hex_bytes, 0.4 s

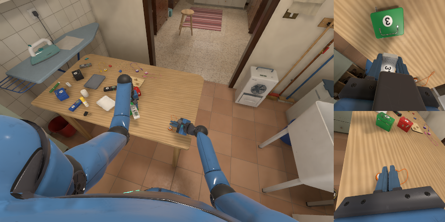R 38 789 465, -65 52 55, 33 -47 82, 6. L -226 736 562, 1 100 -2, 92 0 39, 37. Base. Camera 863, 0 81 58, 100 0 0

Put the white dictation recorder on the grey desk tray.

6A67D57D7917798A2DFFF800800800800800800B5D800800800
